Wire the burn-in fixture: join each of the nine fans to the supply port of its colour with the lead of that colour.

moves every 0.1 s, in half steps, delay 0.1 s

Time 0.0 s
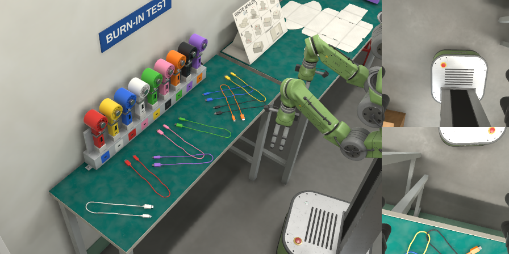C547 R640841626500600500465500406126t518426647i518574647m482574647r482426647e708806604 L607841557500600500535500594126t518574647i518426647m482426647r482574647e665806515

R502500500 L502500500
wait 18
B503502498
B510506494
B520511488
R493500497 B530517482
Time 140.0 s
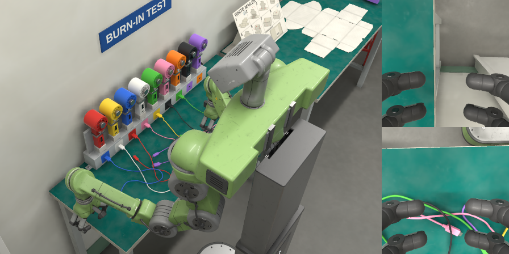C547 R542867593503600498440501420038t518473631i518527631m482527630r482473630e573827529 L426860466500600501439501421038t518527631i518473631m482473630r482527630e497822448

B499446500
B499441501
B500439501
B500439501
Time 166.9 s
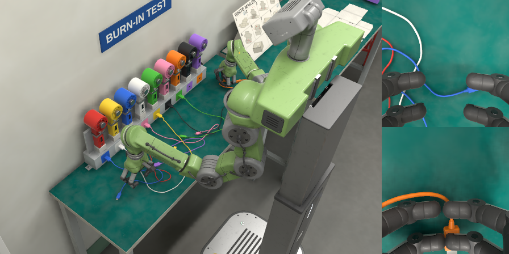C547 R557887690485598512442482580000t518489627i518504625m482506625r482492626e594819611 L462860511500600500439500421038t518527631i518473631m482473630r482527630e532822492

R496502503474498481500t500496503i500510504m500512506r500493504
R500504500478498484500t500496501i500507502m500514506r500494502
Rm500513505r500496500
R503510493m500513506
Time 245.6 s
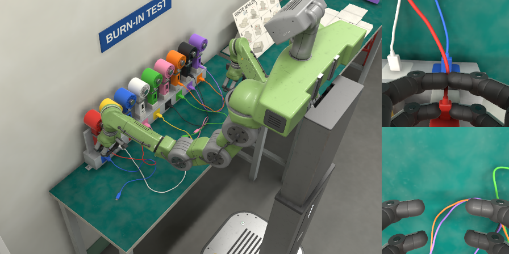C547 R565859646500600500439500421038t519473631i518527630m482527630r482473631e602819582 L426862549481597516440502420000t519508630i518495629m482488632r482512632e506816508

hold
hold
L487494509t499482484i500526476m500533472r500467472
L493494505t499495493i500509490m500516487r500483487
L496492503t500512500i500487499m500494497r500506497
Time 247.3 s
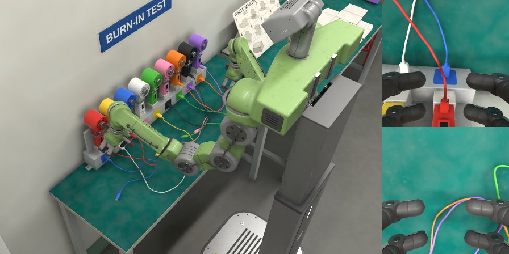C547 R565860646500600500439500421038t519473631i518527630m482527630r482473631e602819582 L437852542480597514443501418039t518527631i518473630m482472630r482527631e513819504

L600512493496442489500
L587528526495432485500
L571536549495428485500
L561538559497428484500
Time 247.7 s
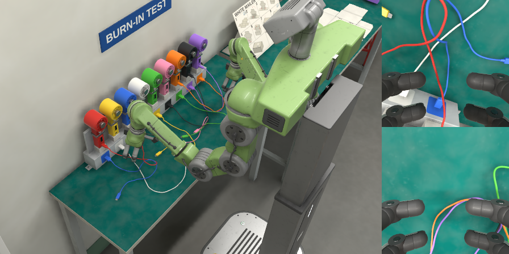C547 R565860646500600500439500421038t519473631i518527630m482527630r482473631e602819582 L458856543485599502490501401038t518527631i518473630m482472630r482527631e527824503

L559540560501428484500
L557538560503428485500
L559538560506428487500
L561538563508430488500
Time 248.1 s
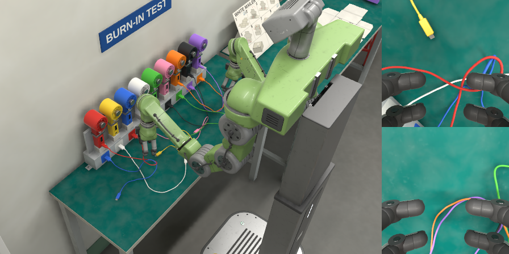C547 R565860646500600500439500421038t519473631i518527630m482527630r482473631e602819582 L470865556495600498541500409038t518527631i518473630m482472630r482527631e528826508

L562540565508434488500
L554536559507450493500
L543528544505466495500
L525514524506484497500
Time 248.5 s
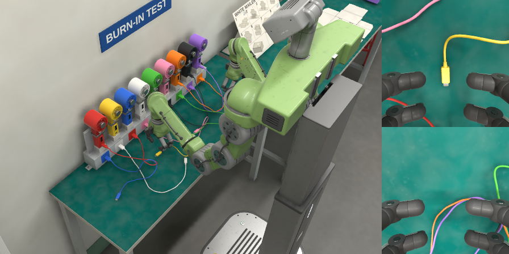C547 R565860646500600500439500421038t519473631i518527630m482527630r482473631e602819582 L481872568501600501570500429038t518527631i518473630m482472630r482527631e530827511

L509504506504494499500
hold
hold
hold
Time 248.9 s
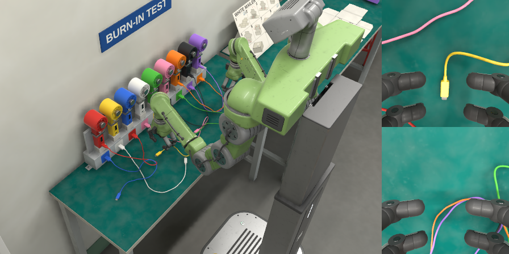C547 R565860646500600500439500421038t519473631i518527630m482527630r482473631e602819582 L483873570502600502574500433038t518527631i518473630m482472630r482527631e531828511

hold
L500510498t500495500i500505501m500505501r500495500
L500524498500502500500
L500538498498502500500i500505500m500505500r500495500
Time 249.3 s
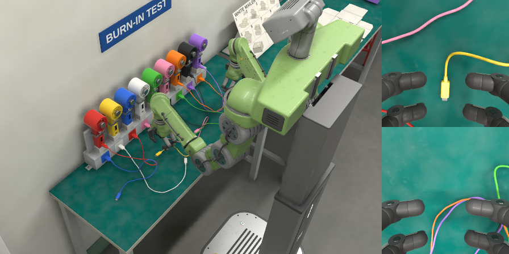C547 R565860646500600500439500421038t519473631i518527630m482527630r482473631e602819582 L483876570502600502573500432032t518524631i518476631m482475631r482524631e531828511

L500546498498502500500t500498500i500504500m500505500r500495500
L502540498t500498500
L502532498500502502500t500498500i500503500m500504500r500496500
L502526498t500497500
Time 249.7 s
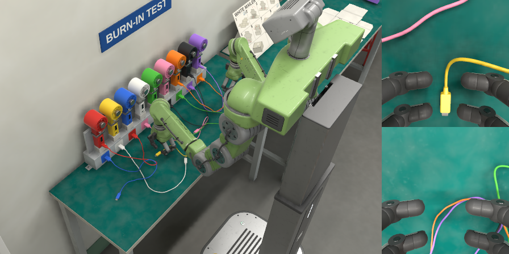C547 R565860646500600500439500421038t519473631i518527630m482527630r482473631e602819582 L482884570501600501573500431025t518521631i518480631m482480631r482519631e531829510

L502524498t500500499i500502499m500502499
L500518498t500498498i500506498m500505498r500495498
L500510498t500496500i500503500m500503500r500497500
L500504498t500498499i500502499m500502499r500498499
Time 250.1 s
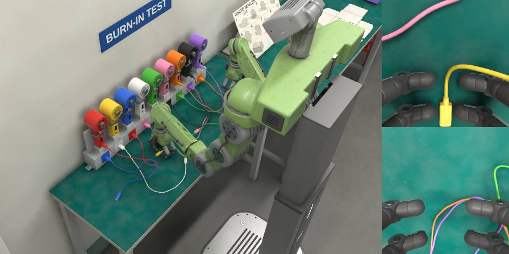C547 R565860646500600500439500421038t519473631i518527630m482527630r482473631e602819582 L482888570501600501572500431018t518519630i518484630m482484629r482516629e532830510

L502502498t500496499i500504498m500505498r500495498
Lt500495497i500509496m500509496r500491496
Lt500495498
Lt500496499i500506498m500507498r500493498
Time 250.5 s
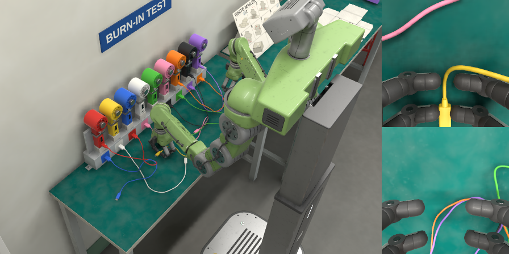C547 R565860646500600500439500421038t519473631i518527630m482527630r482473631e602819582 L482889570501600501572500431009t518514628i518490627m482487628r482512628e532830510

L502500498t500497500i500504499m500508498r500492498
L502502498
Lt500497500i500503500m500509497r500491497
Lm500510497r500490497
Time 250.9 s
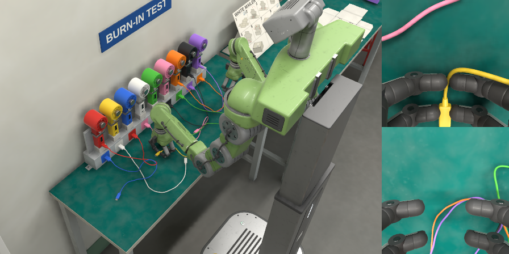C547 R565860646500600500439500421038t519473631i518527630m482527630r482473631e602819582 L482888570501600501572500431001t518511628i518494627m482488629r482512629e532830510

Li500503499
Lt500497499i500504499r500489496
L502504498t500495498i500507497m500514494r500485494
L502498498t500488493i500517489m500524485r500476485
L502488498t500481485i500526478m500533473r500467473
L500466498500502500500t500480485i500527477m500534471r500466471
